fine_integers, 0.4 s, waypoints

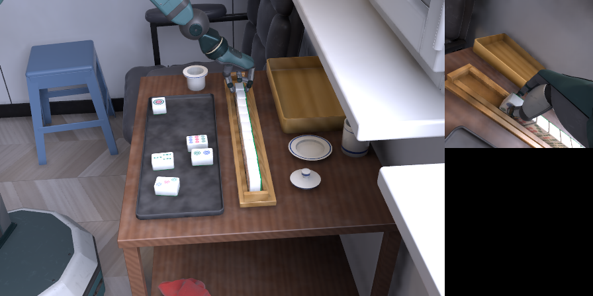R 716 267 66, -2 8 -100, 97 24 0, 12, tips 16 28 125, 15 65 126, 7 45 66. Camera 930 -972 779, -17 79 -59, 98 19 -3
71580,26705,6589,-18921,-24217,-843,1161,1622,2811,12475,1541,6485,12575,653,4458,6622

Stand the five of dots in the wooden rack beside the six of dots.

71618,26508,5789,-18949,-24188,-865,0,1621,3436,12332,1599,5797,12385,651,4458,6610
